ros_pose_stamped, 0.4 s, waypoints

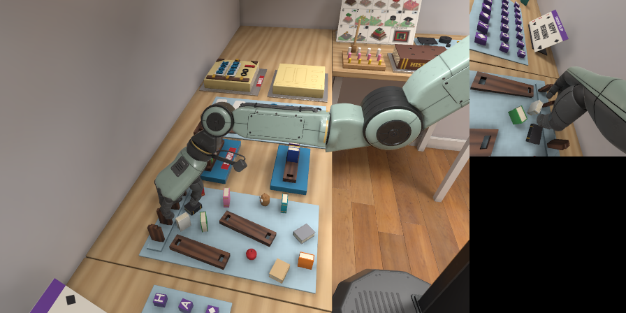R 783 5 86, 12 -13 -98, 73 68 0, 28, tips 19 23 149, 19 89 150, 8 52 89, -13 49 80. Camera 582 487 690, 9 -75 -66, -100 -9 -3
pose: {position: {x: 0.7832, y: 0.0047, z: 0.0856}, orientation: {x: 0.400, y: 0.913, z: -0.034, w: 0.080}}
gripper: {position: 0.0285}
thumb: {thumb_x: 0.0194, thumb_y: 0.0231, thumb_z: 0.1487}
index: {index_x: 0.0194, index_y: 0.0894, index_z: 0.1501}
middle: {middle_x: 0.0081, middle_y: 0.0519, middle_z: 0.0890}
ring: {ring_x: -0.0134, ring_y: 0.0488, ring_z: 0.0797}

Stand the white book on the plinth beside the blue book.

pose: {position: {x: 0.7871, y: 0.0070, z: 0.0765}, orientation: {x: 0.395, y: 0.914, z: -0.027, w: 0.083}}
gripper: {position: 0.0286}
thumb: {thumb_x: 0.0201, thumb_y: 0.0225, thumb_z: 0.1486}
index: {index_x: 0.0193, index_y: 0.0891, index_z: 0.1501}
middle: {middle_x: 0.0080, middle_y: 0.0521, middle_z: 0.0884}
ring: {ring_x: -0.0135, ring_y: 0.0488, ring_z: 0.0798}
